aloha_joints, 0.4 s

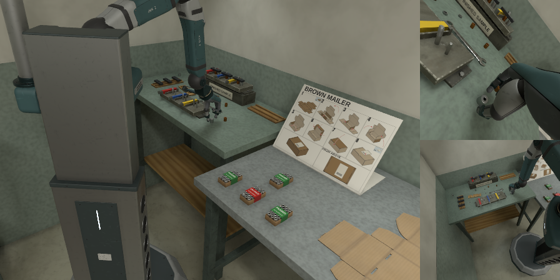R joints 44 61 112 -30 -2, 435 -346 878, -1 -1 -100, 73 -68 0, 20, tips 15 22 124, 16 71 125, 6 43 74. Torso joints 820. Base. Camera -932 -358 1536, 87 1 -50, 4 -100 4
[0.773, 1.070, 1.947, -0.521, -0.033, 0.21, 0.015, 0.022, 0.124, 0.016, 0.071, 0.125, 0.006, 0.043, 0.074, 0.820, 0.000, 0.000, 0.000]

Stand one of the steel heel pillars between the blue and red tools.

[0.773, 1.092, 1.932, -0.528, -0.032, 0.08, 0.015, 0.029, 0.123, 0.016, 0.065, 0.124, 0.006, 0.043, 0.073, 0.820, 0.000, 0.000, 0.000]
